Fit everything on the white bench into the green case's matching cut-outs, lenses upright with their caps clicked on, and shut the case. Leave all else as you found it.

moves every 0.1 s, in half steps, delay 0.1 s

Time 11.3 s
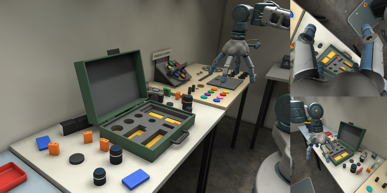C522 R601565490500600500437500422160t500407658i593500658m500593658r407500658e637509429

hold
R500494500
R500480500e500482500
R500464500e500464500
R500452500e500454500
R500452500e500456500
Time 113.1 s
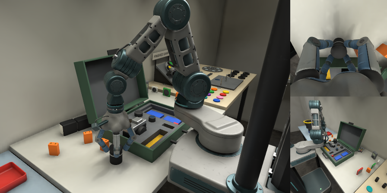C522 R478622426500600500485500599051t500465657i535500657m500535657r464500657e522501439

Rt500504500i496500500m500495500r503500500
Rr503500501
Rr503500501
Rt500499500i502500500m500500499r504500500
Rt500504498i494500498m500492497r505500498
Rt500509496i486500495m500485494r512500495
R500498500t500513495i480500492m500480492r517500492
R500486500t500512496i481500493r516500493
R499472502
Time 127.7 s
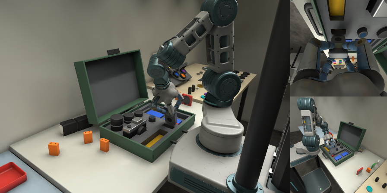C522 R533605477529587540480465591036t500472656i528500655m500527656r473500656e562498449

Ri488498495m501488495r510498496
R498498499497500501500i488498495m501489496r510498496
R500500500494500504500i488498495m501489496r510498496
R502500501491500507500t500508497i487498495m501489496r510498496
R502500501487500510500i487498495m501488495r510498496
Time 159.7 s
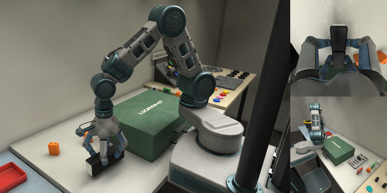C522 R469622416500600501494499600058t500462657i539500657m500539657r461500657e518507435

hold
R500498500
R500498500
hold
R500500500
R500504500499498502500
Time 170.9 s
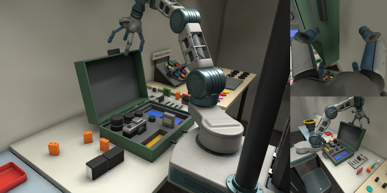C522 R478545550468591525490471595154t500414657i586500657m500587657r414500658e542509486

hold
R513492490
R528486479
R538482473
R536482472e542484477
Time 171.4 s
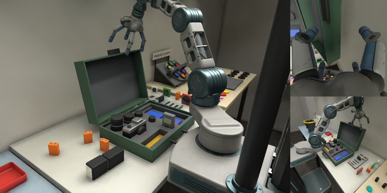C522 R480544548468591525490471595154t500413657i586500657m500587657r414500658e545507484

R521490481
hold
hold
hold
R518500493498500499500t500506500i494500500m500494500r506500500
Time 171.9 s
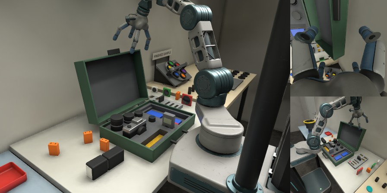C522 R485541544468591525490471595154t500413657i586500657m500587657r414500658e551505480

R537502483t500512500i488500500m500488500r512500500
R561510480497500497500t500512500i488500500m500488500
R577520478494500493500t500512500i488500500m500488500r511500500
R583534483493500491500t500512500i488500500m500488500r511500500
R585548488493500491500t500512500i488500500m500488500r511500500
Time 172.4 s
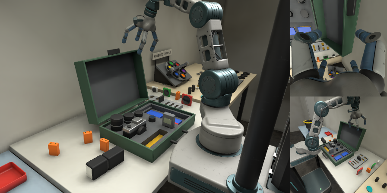C522 R497543540470593523490473596129t500427657i574500658m500574657r425500658e561502474

R582560496491500490500t500512500i488500500m500488500r511500500e547496485
R576568506490500487500t500512500i488500500m500488500r511500500e535504500
R567576515490500487500t500512500i488500500m500488500r511500500
R559580519490500487500t500512500i488500500m500488500r511500500
R555584523490500487500t500512500i488500500m500488500r512500500
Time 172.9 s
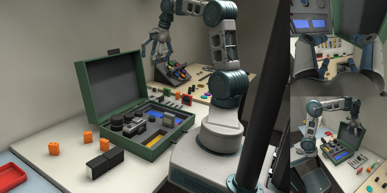C522 R518560540479597516487482597092t500446658i557500658m500557658r441500658e571501471

R551586528492500488500t500512500i488500500m500488500r512500500
R548588531492502488500t500512500i488500500m500488500r512500500
R541588532492502488500t500512500i487500500m500488500r513500500
R529590538492500488500t500512500i487500500m500488500r513500500
R518590545494500489500t500511500i487500500m500488500r513500500
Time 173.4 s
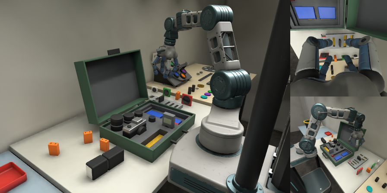C522 R532584548490599507486492599057t500464658i539500658m500540658r458500658e570506480

R505590550495500491500t500505500i493500500m500489500r513500500
R493586552495500491500t500504500i494500500m500494500r506500500
R487580547497500492500i498500499m500499499r502500499e464562559
R485570539498500495500t500506498i492500497m500494497r507500497
R492554523t500501500i498500500m500498500r503500500
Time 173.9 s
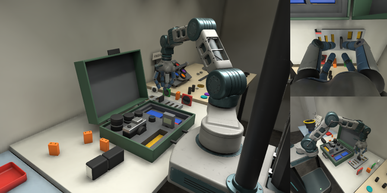C522 R533609561499600500485500599033t500475658i527500657m500527657r472500658e560522499

R493538510501500498500t500499500
R497520503r499500501
hold
hold
hold
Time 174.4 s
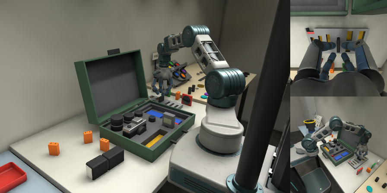C522 R533616563500600499485501599031t500475657i525500658m500525657r475500658e559525501

hold
R501520498
R501538498
R500542500
R500534500
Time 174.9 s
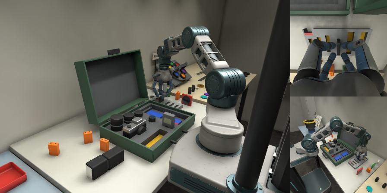C522 R533621563500600500486500599031t500475657i525500658m500525658r475500657e558527502

R501518498
R500506500
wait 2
Rt500505500i495500500m500495500r505500500
hold
Rt500505500i495500500m500495500r505500500
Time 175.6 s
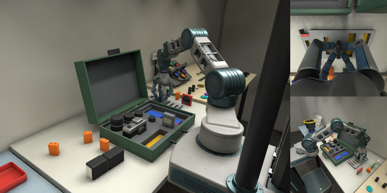C522 R533625563500600500485500599030t500476657i525500658m500525658r476500657e558528503

Rt500505500i494500500m500495500r505500500
Rt500501500i494500500m500495500r501500500
Rt500504498i493500497m500493497r507500497
Rt500513493i481500489m500481489r520500489
Rt500517490i475500484m500475484r526500484
R500496500t500516491m500477486r525500485
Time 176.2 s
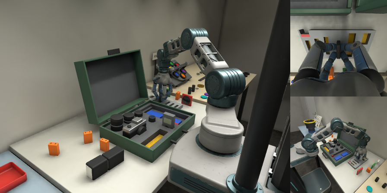C522 R533625563500600500485500599018t500481657i518500658m500518657r481500657e558528503

R500486500t500515492i478500486r524500486
R501472498
R508460491
R519452480
R538454462500500500500t500517491i475500484m500475484r526500484
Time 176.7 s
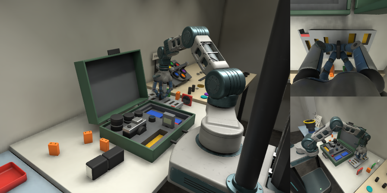C522 R533620563500600500485500599016t500482656i517500657m500517657r482500657e559526501

R554458449t500519489i471500481m500472481r529500481
R558458440t500521488i469500479m500469479r532500478
R551458437e551456441
R528468423497500501500
R504476408495500502500
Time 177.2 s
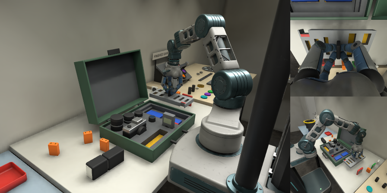C522 R547608547500600501486499599015t500482656i517500656m500517656r482500656e572510485

R485484402
R474488402
R466492405497498501500
R457494412
R446500427498500499500
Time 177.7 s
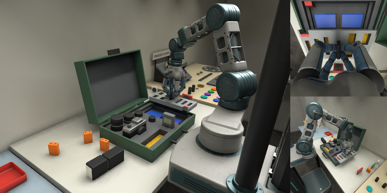C522 R542605524499600499485500599015t500482656i517500656m500517656r482500656e575503471

R444508444501500498500
R454522465501500498500
R472532479
R489532491
R496524498500500500500
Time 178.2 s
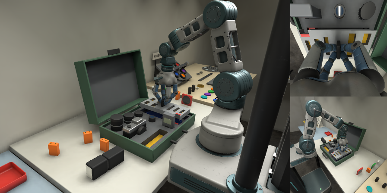C522 R531609511500600500485500599015t500482656i517500656m500517656r482500656e570501467

R500514500
R500504500
hold
hold
R500500500501500498500
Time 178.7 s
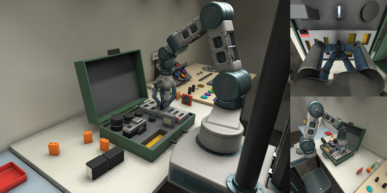C522 R530612511500600500485500599015t500482656i517500656m500517656r482500656e568502469

R497502501503498497500
R496504500
R496508498
R498510499t500520488i469499479m499469479r532499479
R500510500i469499479m499469479r532499479
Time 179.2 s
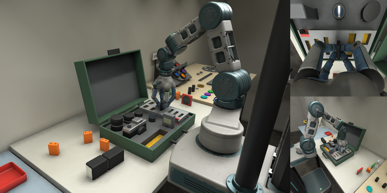C522 R530614511501600501484499599015t500482656i517500656m500517656r482500656e567503469

R500510500i469499479m499469479r532499479
R500498500i469499479m499469479r532499478
Ri470499480m499469479r532499479
Rt500519489i469499479m499469479r532499478
Ri469499479m499469479r532499478
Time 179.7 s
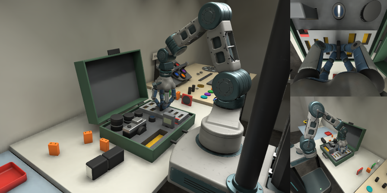C522 R530614511501600501484499599015t500483656i517500656m500517656r482500656e566503469

Ri469499480m499469479r532499479
Ri469499480m499469479r532499479
Ri469498480m499469479r532498479
R498496499501500498500i469498479m499469478r532498478
R498492499i469498479m499469478r532498478
Ri469498479m499469479r532498478
R502496501i469498479m499469479r532498478
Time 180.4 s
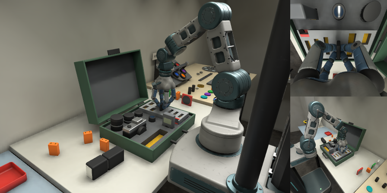C522 R529614511502600501484499599015t500483656i517500656m500517656r482500656e566502469

Ri469498479m499469479r532498478
Ri469498479m498469479r532498478
Ri469498479m498469478r532498478
R502500501i469498479m498469478r532498478
R505504504500502500500i469498479m498469478r532498478
R505506504i469498479m498469478r532498478
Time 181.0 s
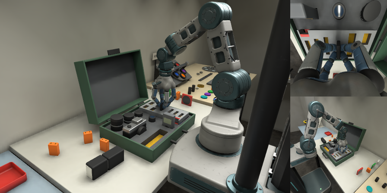C522 R530613511502600501484499599015t500483656i517500656m500517656r482500656e567502469

R501508503i469498479m498469478r532498478
R500508500i469498479m498469478r532498478
R500508500i469498479m498469478r532498478
R500508500i469498479m498469478r532498478
R500508500i469498479m498469478r532498478
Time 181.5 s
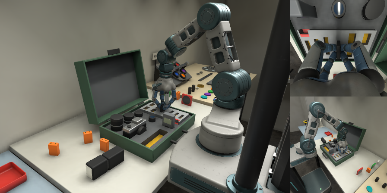C522 R530616511502600501485499599015t500483656i517500656m500517656r482500656e566503470

R500508500t500519490i469498479m498469479r532498478
R500508500i469498479m498469479r532498478
R500508500i469498479m498469478r532498478
R500498500i469498479m498469479r532498478
Ri469498479m498469479r532498478
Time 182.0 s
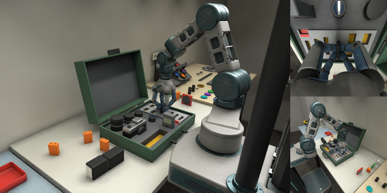C522 R530618511502600501485499599015t500482656i517500656m500517656r482500656e565504471

Ri469498479m498469479r532498478
Ri469498479m498469479r532498478
Ri469498479m498469479r532498478
Ri469498479m498469479r532498478
Ri471498481m498471480r531498479
R500500500t500509496i485499492m499485492r516499492
Rt500499500i501500500m500501500r499500500
R501498498t500498500i502500500m500502500r498500500
R500496500t500496500i504500500m500504500r496500500
R500488500t500488500i513500500m500513500r488500500
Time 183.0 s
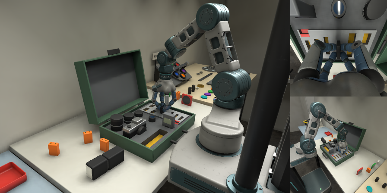C522 R530618511502600501485499599020t500480656i519500657m500519657r480500657e565504471

R500476500t500472500i528500499m500528499r473500499
R495466491i526500500m500526500r474500500
R487458479t500485500i516500500m500517500r483500500
R474456459500502500500t500497501m500506501r494500501
R460462440i501500501
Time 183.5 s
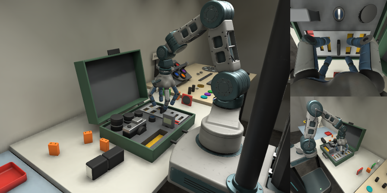C522 R529609508502600502485499599074t500453657i546500657m500546657r454500657e568501467

R451472425499502502500
R444480416m500499500r501500500
R444486411498502499500
R442490410498502499500
R440494410498502499500
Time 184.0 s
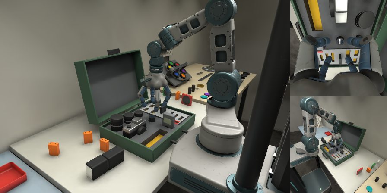C522 R515603487501600502487498599073t500454658i546500658m500546658r454500658e568498458

R442498410497502501500
R442500410497502501500
R442502410499502502500
R440502410499502502500
R442504410
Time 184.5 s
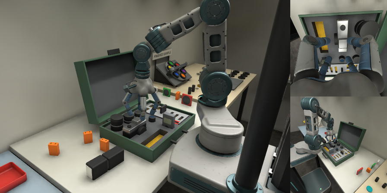C522 R499603463500600501490499599073t500454658i546500658m500546658r454500658e560497454

R442506410498502499500
R442508410
R442510410499502502500
R442512410
R444518411499502502500
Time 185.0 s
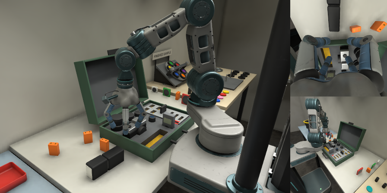C522 R484605438500600501492499600073t500454658i546500658m500546658r454500658e544499449

R443524413497502501500
R448530422497502501500
R457532432499502502500
R470534453
R484536476
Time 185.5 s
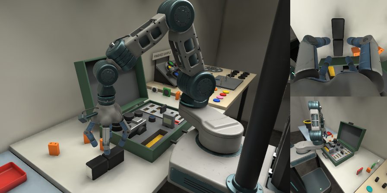C522 R471612417500600501494499600073t500454658i546500658m500546658r454500658e525503439

R494526493
hold
hold
R502500501
hold
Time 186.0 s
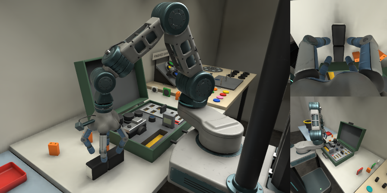C522 R469617416500600500494500600073t500454658i546500658m500546658r454500658e520505436

R500504500
R499520502
R499536502
R500540500498500499500
R500532500
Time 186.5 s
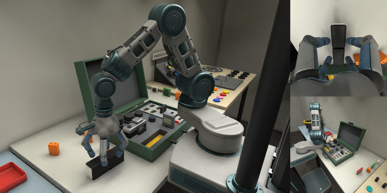C522 R469623416500600500494500600073t500454658i546500658m500546658r454500658e517507435

R500518500
hold
hold
Rt500502500i498500500m500499500r501500500
Rt500505500i494500500m500495500r505500500
Rt500505500
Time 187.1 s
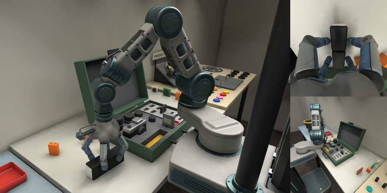C522 R469625416500600500494500600072t500455658i546500658m500546658r454500658e515508435

Rt500505500i494500500m500495500r505500500
Rt500505500i498500500m500495500r505500500
Rt500501500i500500499m500499500r502500500
Rt500507498i489500497m500490497r510500497
Rt500513495i479500493m500480493r519500493
Rt500517493i472500490m500474490r525500490
R502490501t500516494i474500491m500475491r524500491
R502478501t500515495
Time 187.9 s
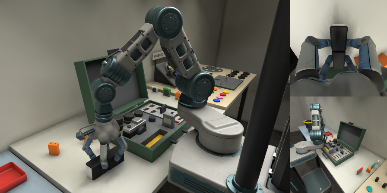C522 R469625416500600500494500600059t500462656i539500657m500540657r461500657e516508435

R503462503
R509450508
R522436516
R533426525500498500500
R546428535
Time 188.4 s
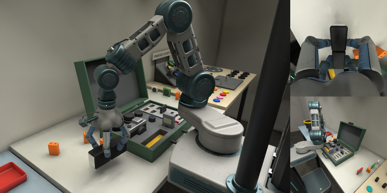C522 R473611419500600499493501600059t500462656i539500657m500539657r461500657e527502440

R559438546500498500500
R569454553501496498500
R577472559501496498500
R581488560501496498500
R580496562501496498500
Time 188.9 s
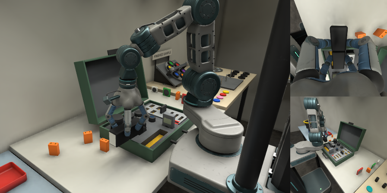C522 R490601431499600500490500600059t500462656i539500657m500539657r461500657e546497448

R580502562501496498500
R581508560501496498500
R576516556500496500500
R566524550500496500500e552502494
R547532537e524502489
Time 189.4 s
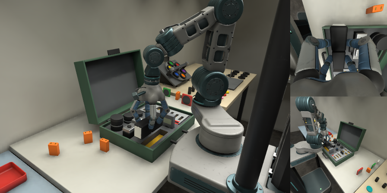C522 R510603448499600499486500599059t500462656i539500657m500539657r461500657e568496453

R532538522e498504490
R511536511e486504496
R503528503e482506497
R504516500e488506497
R500506500500500500500
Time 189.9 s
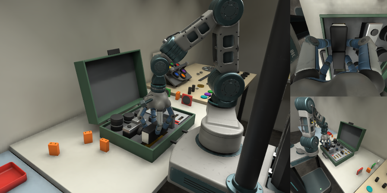C522 R516613452500600500486500599059t500462656i539500657m500539657r461500657e568497451

hold
hold
hold
hold
R500500500
R500504500
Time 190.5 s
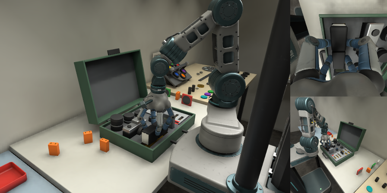C522 R516613452500600500486500599059t500462656i539500657m500539657r461500657e568498451

R500508500
R499508502e495506496
R500508500m501476491e496506494
R503508499m501476491e494504498
R500508500500498500500m501476491e496502500
